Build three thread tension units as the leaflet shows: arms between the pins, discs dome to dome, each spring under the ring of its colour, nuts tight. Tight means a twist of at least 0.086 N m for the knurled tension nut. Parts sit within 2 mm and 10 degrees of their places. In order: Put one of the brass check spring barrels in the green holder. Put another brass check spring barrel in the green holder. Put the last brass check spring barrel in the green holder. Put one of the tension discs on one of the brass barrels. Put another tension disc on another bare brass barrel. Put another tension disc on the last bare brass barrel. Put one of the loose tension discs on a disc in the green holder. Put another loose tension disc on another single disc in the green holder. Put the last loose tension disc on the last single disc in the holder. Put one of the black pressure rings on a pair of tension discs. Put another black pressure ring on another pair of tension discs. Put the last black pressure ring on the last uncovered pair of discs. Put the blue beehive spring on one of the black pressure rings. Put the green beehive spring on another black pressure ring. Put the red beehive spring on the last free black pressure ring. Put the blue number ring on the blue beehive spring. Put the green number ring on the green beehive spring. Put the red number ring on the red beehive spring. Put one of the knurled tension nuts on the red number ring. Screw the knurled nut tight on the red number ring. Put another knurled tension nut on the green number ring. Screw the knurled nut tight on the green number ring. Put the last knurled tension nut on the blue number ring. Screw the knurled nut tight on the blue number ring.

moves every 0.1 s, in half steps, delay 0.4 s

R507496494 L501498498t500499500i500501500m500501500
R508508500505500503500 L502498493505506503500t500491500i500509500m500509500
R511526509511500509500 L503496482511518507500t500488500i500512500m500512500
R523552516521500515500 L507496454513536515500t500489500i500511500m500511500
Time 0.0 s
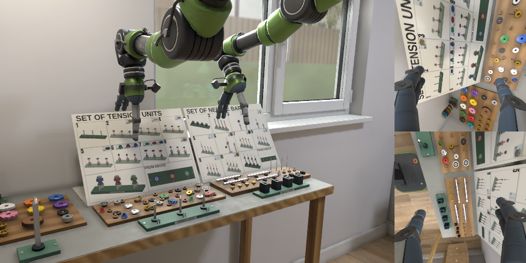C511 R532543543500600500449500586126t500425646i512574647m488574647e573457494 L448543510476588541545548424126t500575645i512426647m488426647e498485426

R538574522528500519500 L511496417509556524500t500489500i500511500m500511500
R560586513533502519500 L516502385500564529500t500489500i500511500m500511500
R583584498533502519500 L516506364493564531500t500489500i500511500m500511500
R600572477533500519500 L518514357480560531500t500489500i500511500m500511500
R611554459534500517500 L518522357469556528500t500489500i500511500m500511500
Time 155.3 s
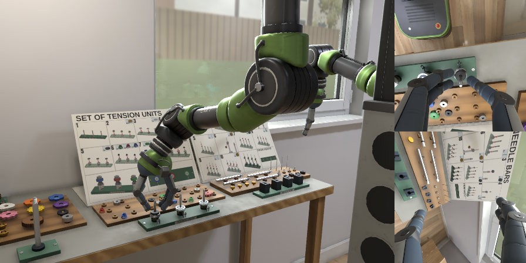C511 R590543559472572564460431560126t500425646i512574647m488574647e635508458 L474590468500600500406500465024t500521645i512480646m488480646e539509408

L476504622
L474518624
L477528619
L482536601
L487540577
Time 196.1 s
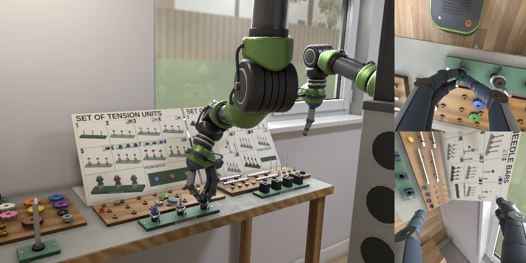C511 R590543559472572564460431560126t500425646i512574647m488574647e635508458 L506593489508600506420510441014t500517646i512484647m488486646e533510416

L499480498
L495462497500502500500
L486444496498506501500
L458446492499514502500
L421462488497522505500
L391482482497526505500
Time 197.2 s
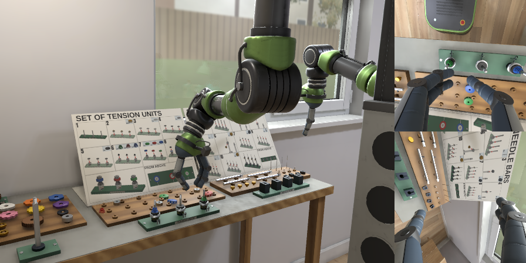C511 R590543559472572564460431560126t500425646i512574647m488574647e635508458 L491584487507600503412508452023t500521646i512480646m488480646e534510415

L367510481500520506500
L367514481500522506500
L368520483500524506500
L370524482498524507500
L383530485498524507500
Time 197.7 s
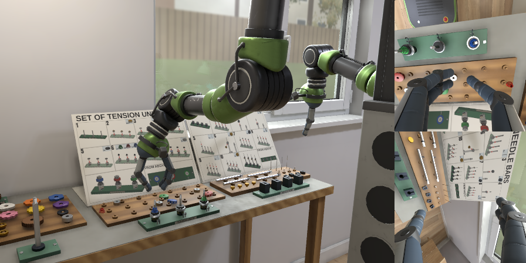C511 R590543559472572564460431560126t500425646i512574647m488574647e635508458 L467585484505600501406505465023t500521646i512480646m488480646e529509422

L404534487500520506500
L433534491502516506500
L460532493501508504500
L480522497
L493512498
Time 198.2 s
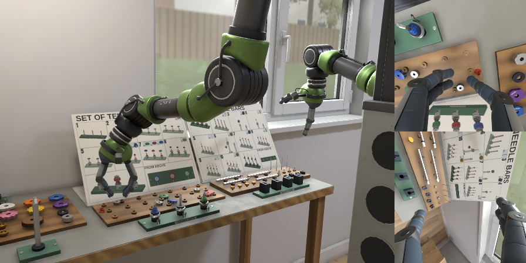C511 R590543559472572564460431560126t500425646i512574647m488574647e635508458 L441590481502600500402502480023t500521646i512480646m488480646e517507430

hold
hold
hold
L502500499t500494499i500504500m500505500
L502504499
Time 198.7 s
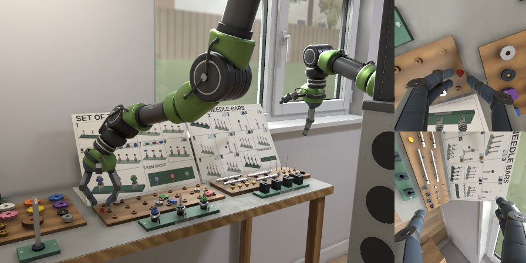C511 R590543559472572564460431560126t500425646i512574647m488574647e635508458 L434595480500600500401500485023t500521646i512480646m488480646e513506432

L502510499
L500512500t500497500i500504500m500504500
L500514500i500504500m500503500
L500514500t500498500i500501500
L501514498t500499500i500502500
L501514498t500497499m500502499
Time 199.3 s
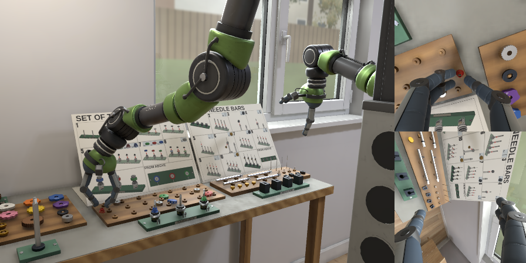C511 R590543559472572564460431560126t500425646i512574647m488574647e635508458 L434597480500600500401500485013t500515645i512484646m488485646e513506433

L501512498t500500501i500500501m500501500
Lt500501500i500501500
Lm500500501
Lt500501500
hold
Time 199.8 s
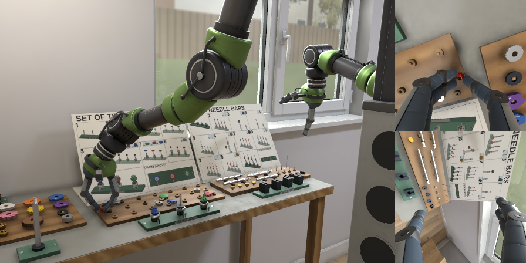C511 R590543559472572564460431560126t500425646i512574647m488574647e635508458 L434600480500600500401500485008t500512645i512487646m488488646e511505434

L502500499
Lm500499500
Lt500495500i500504500m500505500
hold
Lt500495500
Lt500500499i500504500m500506499
Li500504500m500501499
Lt500496499i500501500m500503499
Lt500493498
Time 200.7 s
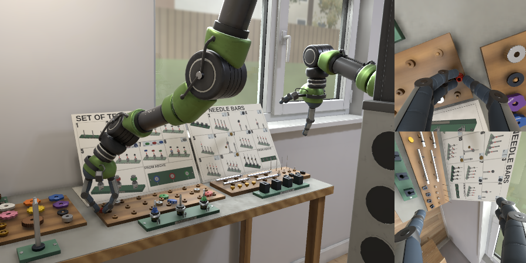C511 R590543559472572564460431560126t500425646i512574647m488574647e635508458 L434600480500600500401500485005t500513646i512490646m488490647e511505434

hold
Lt500494498
Li500501499
hold
L504498499
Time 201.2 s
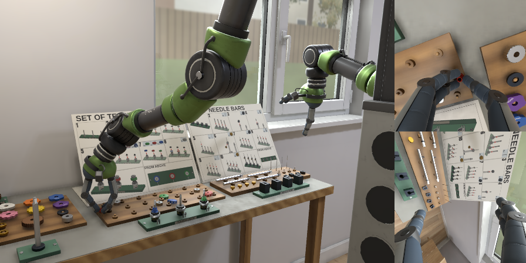C511 R590543559472572564460431560126t500425646i512574647m488574647e635508458 L434600480500600500401500485003t500512646i512491647m488492647e511505434

L502496499
L502494499
L502488499
L504478499
L506470498
L510462499t500497499i500503499m500503499
L520458498499502498500
L535456498501502498500
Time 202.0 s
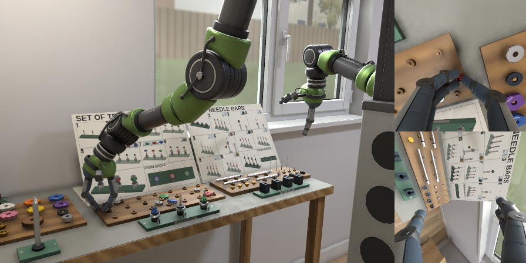C511 R590543559472572564460431560126t500425646i512574647m488574647e635508458 L434599480500600500401500485002t500510645i512491646m488492647e512505433

L551458497501500496500
L568462497501500496500
L579466498501500496500
L586472495501500496500
L588476495501500496500
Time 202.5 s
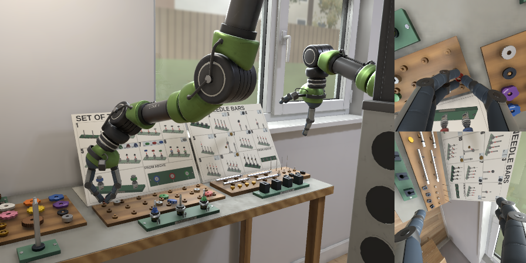C511 R590543559472572564460431560126t500425646i512574647m488574647e635508458 L438591480501600500401501486002t500510645i512491646m488492647e518507429

L589480497501500496500
L589484497501500496500
L591488496501500496500
L591490496501500496500
L591492496501500496500
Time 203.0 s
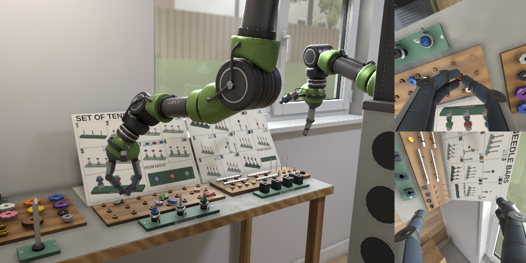C511 R590543559472572564460431560126t500425646i512574647m488574647e635508458 L455585480503600501401504485002t500510645i512491646m488492647e528509421

L591494496501500496500
L591496496500500494500
L586498495
L576500496500500494500
L562502496
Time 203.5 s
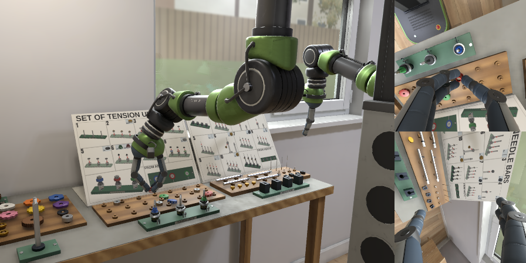C511 R590543559472572564460431560126t500425646i512574647m488574647e635508458 L473584479506600501401506486002t500510645i512491646m488492647e536510412

L545502497
L530502495
L516502497
hold
hold
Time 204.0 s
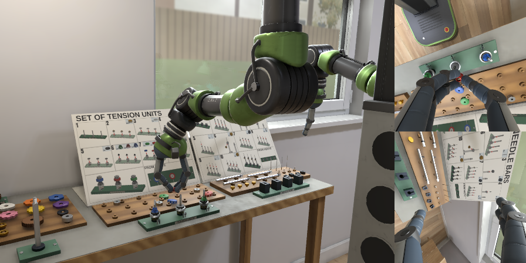C511 R590543559472572564460431560126t500425646i512574647m488574647e635508458 L487584479508600501401509486002t500510645i512491646m488492647e538509406

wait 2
L501500498
L501502498
L501506498
L502510499
L502512499
L502512499
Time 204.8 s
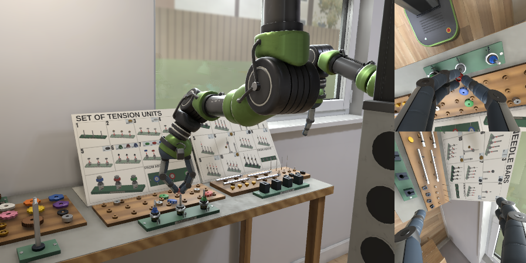C511 R590543559472572564460431560126t500425646i512574647m488574647e635508458 L489584479509600501401509486002t500510645i512491646m488492647e539509405

L501512498
L499514498
L499514498
L499514498
L502512499
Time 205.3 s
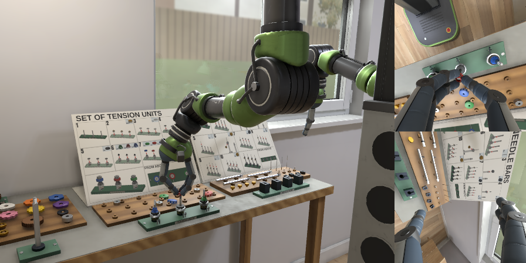C511 R590543559472572564460431560126t500425646i512574647m488574647e635508458 L490586479509600501401509485002t500510645i512491646m488492647e538509405

L502514499
L499498498
L499496498
hold
hold
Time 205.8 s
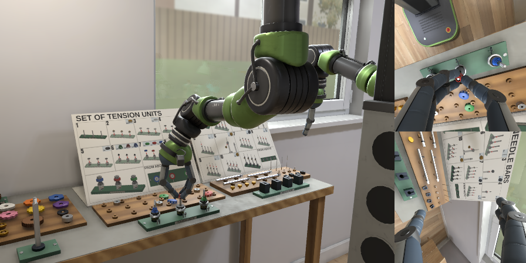C511 R590543559472572564460431560126t500425646i512574647m488574647e635508458 L489588479509600501401509486001t500510645i512491646m488492647e538509406

hold
hold
hold
L501494498502500499500
hold
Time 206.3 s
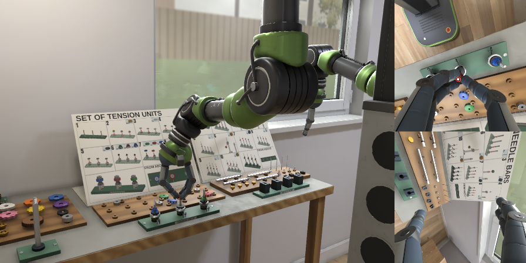C511 R590543559472572564460431560126t500425646i512574647m488574647e635508458 L489588479509600501401509486001t500510645i512491646m488492647e538509406

hold
L503500497
L502506499
L502510499
L502512499
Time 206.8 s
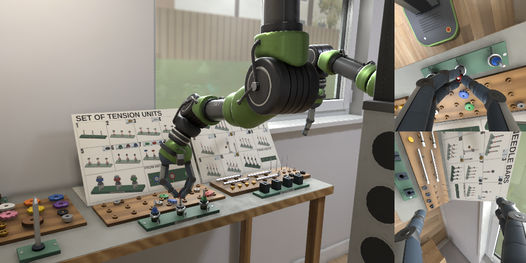C511 R590543559472572564460431560126t500425646i512574647m488574647e635508458 L489588479509600502401509486001t500510645i512491646m488492647e538509405

L501512498
L501512498
L501514498
L501514498
L502514499
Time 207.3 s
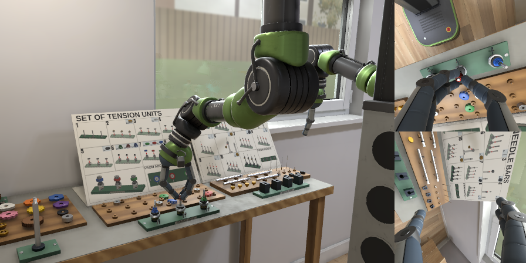C511 R590543559472572564460431560126t500425646i512574647m488574647e635508458 L490589479509600502401510486001t500510645i512491646m488492647e538509405

L500514500t500498499i500504498m500503498
hold
L499506498
hold
L501500498
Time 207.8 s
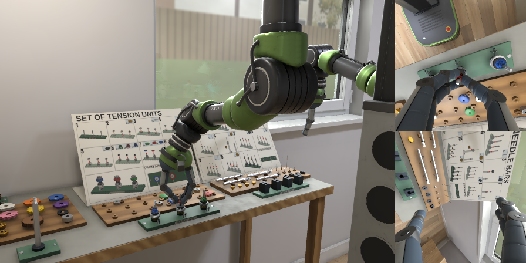C511 R590543559472572564460431560126t500425646i512574647m488574647e635508458 L490593479509600502402510486001t500510645i512491646m488493647e538509406

hold
hold
Lt500499500i500501500m500501500
Lt500499500i500500501m500499500
Lt500502500i500498500m500498500
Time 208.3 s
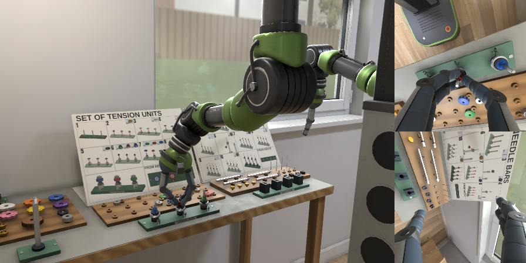C511 R590543559472572564460431560126t500425646i512574647m488574647e635508458 L490593479509600502401510486001t500511645i512491646m488493646e538509406

Lt500503500i500497500m500497500
Lt500504500i500496499m500496500
Lt500508500i500492500m500491500
Lt500507500i500492500m500490500
hold
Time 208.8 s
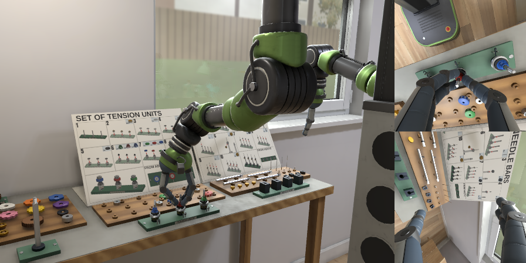C511 R590543559472572564460431560126t500425646i512574647m488574647e635508458 L490593479509600502401510486006t500513646i512489646m488491646e538509406

hold
Lt500501500
L500494500
L499486498
L498468499
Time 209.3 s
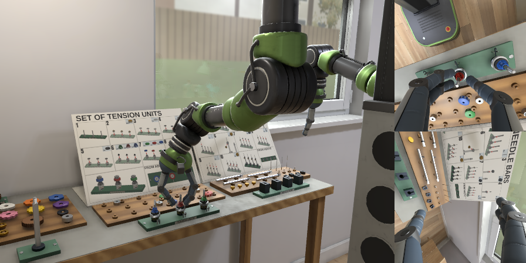C511 R590543559472572564460431560126t500425646i512574647m488574647e635508458 L490593479509600502401510486022t500520646i512481646m488481646e538509406

L495448497
L492446517493498506500
L488460550482494516500
L485484584473492522500
L483506605470492526500
L483524603472492525500
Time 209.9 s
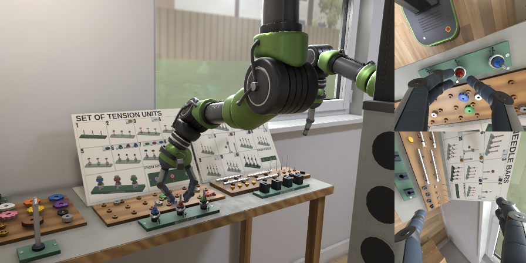C511 R590543559472572564460431560126t500425646i512574647m488574647e635508458 L489587479509600502401509485023t500521646i512481646m488480646e538509406

L488536585477494521500
L492538557484496515500
L496532530
L499522511
hold
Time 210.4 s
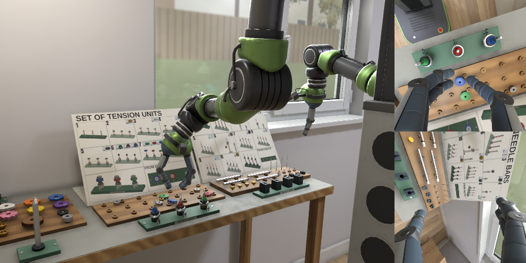C511 R590543559472572564460431560126t500425646i512574647m488574647e635508458 L485587495495599485402492481023t500521646i512481646m488480646e529508430

L500506500500500500500
hold
hold
hold
hold
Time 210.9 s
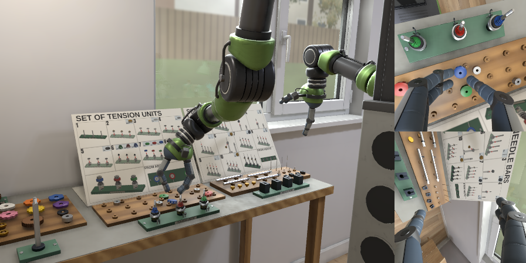C511 R590543559472572564460431560126t500425646i512574647m488574647e635508458 L484593500490597479403486480023t500521646i512481646m488480646e527507439

hold
hold
hold
hold
hold
L499502498
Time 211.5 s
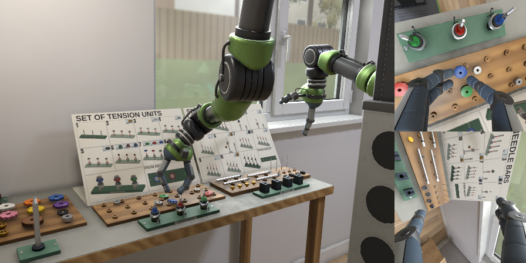C511 R590543559472572564460431560126t500425646i512574647m488574647e635508458 L484593500490597479403486480023t500521646i512481646m488480646e527506439

L499506496
L498510494
L498514494
L498514494
L499514496
L499512496
L499512496
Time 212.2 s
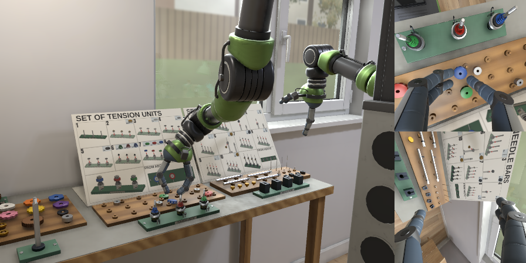C511 R590543559472572564460431560126t500425646i512574647m488574647e635508458 L484595500490597479403486480023t500521646i512481646m488480646e527506440

L499508496
hold
hold
hold
Lt500494500i500504501m500504501
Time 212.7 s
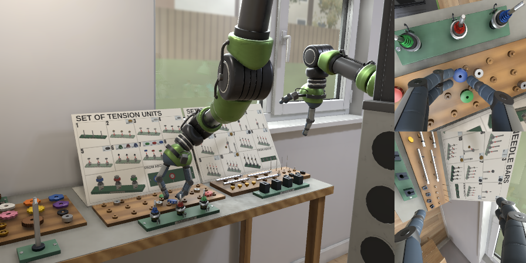C511 R590543559472572564460431560126t500425646i512574647m488574647e635508458 L484597500490597479403486480023t500521646i512481646m488480646e527506441

L501500498
Li500504500m500505500
Lt500494500i500506500m500506500
L499500498t500494500i500506500m500506500
Lm500506500
Lt500497499i500502499m500502499
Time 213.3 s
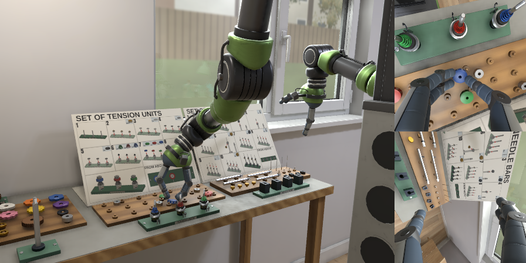C511 R590543559472572564460431560126t500425646i512574647m488574647e635508458 L484598499490597479403486480014t500515646i512484647m488484647e527506441

Lt500494497i500505497m500505497
Lt500491495i500507496m500507496
Lt500490495i500508496
Li500508497m500508497
hold
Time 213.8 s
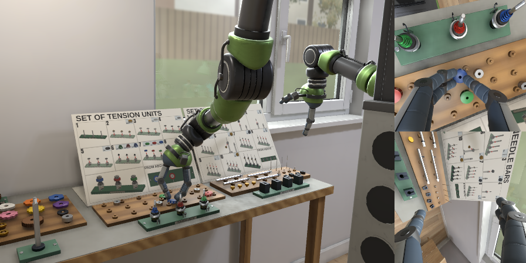C511 R590543559472572564460431560126t500425646i512574647m488574647e635508458 L484598499490597479403486480011t500514646i512486647m488486647e526506441

hold
L502498499
hold
L502494499
L502488499
L502478501
L501464498501500498500
L495448485505500496500
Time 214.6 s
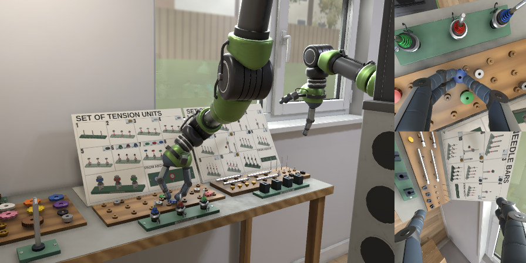C511 R590543559472572564460431560126t500425646i512574647m488574647e635508458 L484598500490597479403486480011t500513646i512485647m488485647e527506441

L489440462511500495500
L479438429515500494500
L469444401519500492500
L462456380519500492500
L461468376518500490500
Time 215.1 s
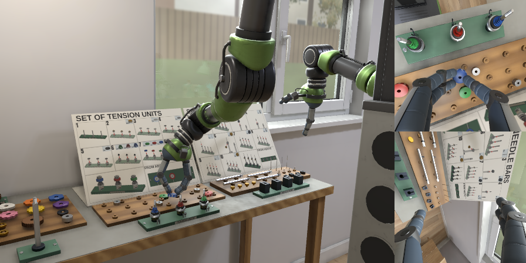C511 R590543559472572564460431560126t500425646i512574647m488574647e635508458 L483589497492598482403489479011t500513646i512485647m488485647e528508434

L467482387519500492500
L473492408517500493500
L480498433512500497500
L487502456508498498500
L495502474
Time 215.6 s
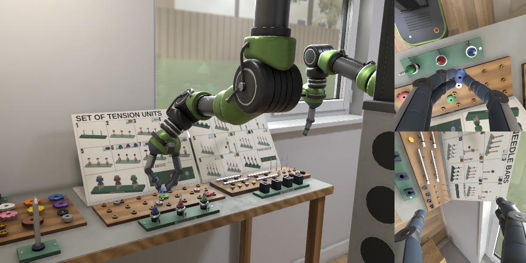C511 R590543559472572564460431560126t500425646i512574647m488574647e635508458 L476582477498600494402497479011t500513646i512485647m488485647e536509411

hold
L500500494
hold
hold
hold
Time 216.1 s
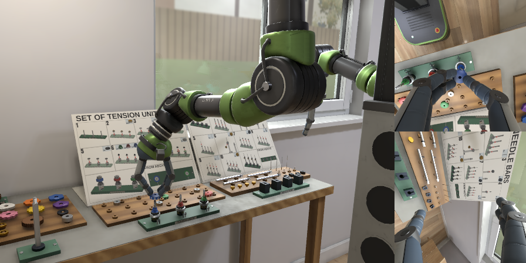C511 R590543559472572564460431560126t500425646i512574647m488574647e635508458 L474582468500600500402500478011t500513646i512485647m488485647e542509405

L501502498
L501504498500502500500
L501508498
L501510498
L503512497497500505500
L504512499493500512500
L504514501493500512500
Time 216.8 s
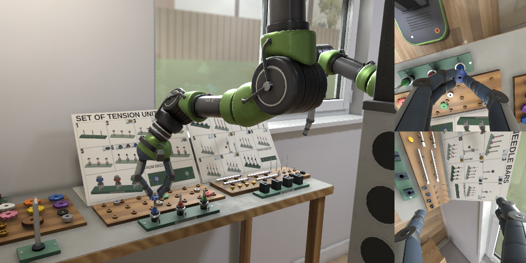C511 R590543559472572564460431560126t500425646i512574647m488574647e635508458 L474583468500600500402500478011t500513646i512485647m488485647e542509405

L504512501
L500510500497500497500
L496506501495500485500
L493504498502500479500
L494502495513500481500
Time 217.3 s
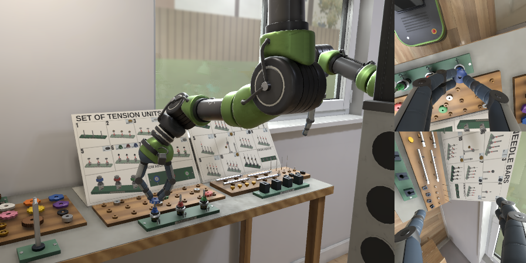C511 R590543559472572564460431560126t500425646i512574647m488574647e635508458 L474585468495600497402495479011t500513646i512485647m488485647e541509404

L500500494520500496500
L505500494519500513500
L507500496506500519500
L507500502491500517500
L503502503485500506500
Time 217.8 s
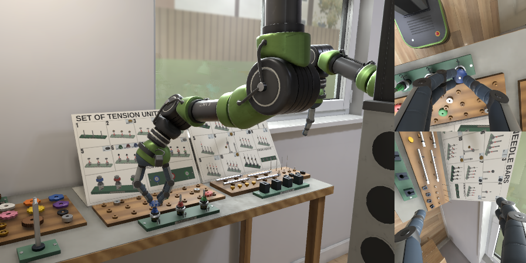C511 R590543559472572564460431560126t500425646i512574647m488574647e635508458 L473587468505600499402504479011t500513645i512485647m488485647e541509406

L499506502493500496500
L498508499502500491500
L499510498
hold
hold
